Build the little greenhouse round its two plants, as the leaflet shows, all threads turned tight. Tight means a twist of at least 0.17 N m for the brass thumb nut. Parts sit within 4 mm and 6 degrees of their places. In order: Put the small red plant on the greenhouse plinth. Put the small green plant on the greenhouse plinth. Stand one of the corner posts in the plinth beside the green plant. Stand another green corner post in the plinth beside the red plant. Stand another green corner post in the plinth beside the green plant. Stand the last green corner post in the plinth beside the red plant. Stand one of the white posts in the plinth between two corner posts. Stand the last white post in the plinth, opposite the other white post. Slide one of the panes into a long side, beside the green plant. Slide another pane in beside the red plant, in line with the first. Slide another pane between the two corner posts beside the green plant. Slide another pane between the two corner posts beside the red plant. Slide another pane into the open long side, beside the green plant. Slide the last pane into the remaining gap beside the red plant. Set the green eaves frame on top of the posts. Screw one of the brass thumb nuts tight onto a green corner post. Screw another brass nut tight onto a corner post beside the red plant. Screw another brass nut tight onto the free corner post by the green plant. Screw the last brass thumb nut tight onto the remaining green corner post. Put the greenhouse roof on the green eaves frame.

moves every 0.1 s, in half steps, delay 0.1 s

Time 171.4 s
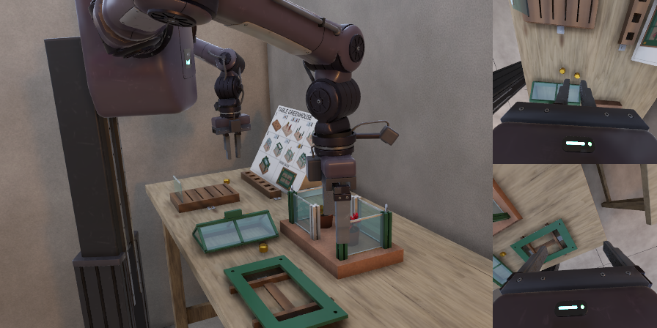C516 R536579432500600500501500400110e487482386 L482589603500600499593500537020e418486630

L400508569e420422429
L396512566e466396447
L394514561e504392465
L392524553e532410489
L395536545e551440514
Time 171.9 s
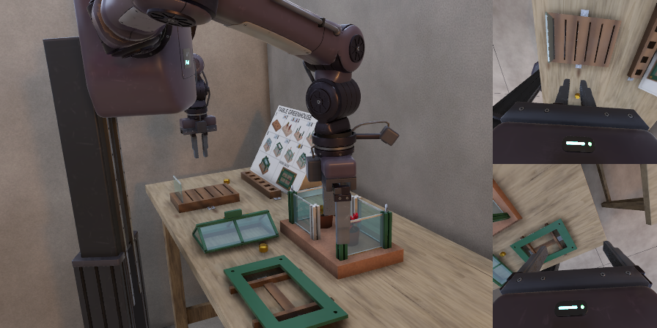C516 R536579432500600500501500400110e487482386 L454593621500600499593500537020e411461617

L412556533e562486542
L436572519e554530554
L463572511502500499500e535552546
L486564504e521558534
L497554499e520554528
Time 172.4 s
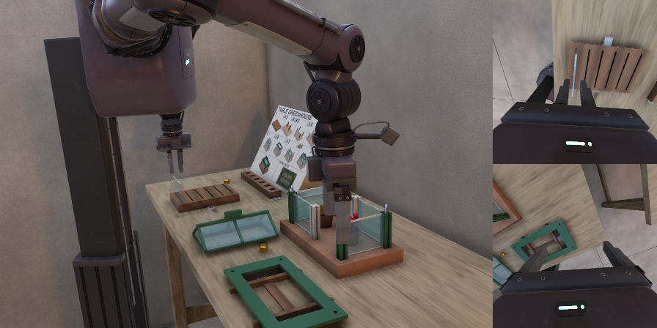C516 R536579432500600500501500400110e487482386 L436610628500600500593500537020e423468629

L499542498e533542529
L499524498e533520522
hold
hold
hold
